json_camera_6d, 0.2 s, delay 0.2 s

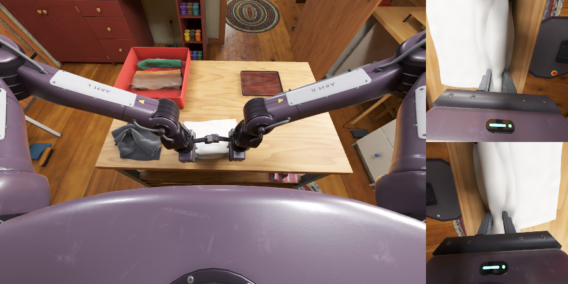R 70 37 638, -15 27 95, 0 -96 27, 24. L -76 42 635, 15 27 95, 0 96 -28, 25. Base. Head 0 63. Camera 604, 0 -46 -89
{"right": {"position": [0.070, 0.037, 0.638], "rotation": [-0.989, -0.039, -0.141, 0.000, -0.963, 0.271], "gripper": 0.024}, "left": {"position": [-0.076, 0.042, 0.635], "rotation": [0.989, -0.044, -0.142, 0.003, 0.961, -0.277], "gripper": 0.025}, "base": [0.000, 0.000, 0.000], "head": [-0.001, 1.100]}

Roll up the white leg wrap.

{"right": {"position": [0.071, 0.038, 0.640], "rotation": [-0.990, -0.037, -0.137, -0.002, -0.963, 0.269], "gripper": 0.016}, "left": {"position": [-0.077, 0.043, 0.638], "rotation": [0.990, -0.038, -0.133, 0.001, 0.963, -0.268], "gripper": 0.015}, "base": [0.000, 0.000, 0.000], "head": [0.000, 1.099]}
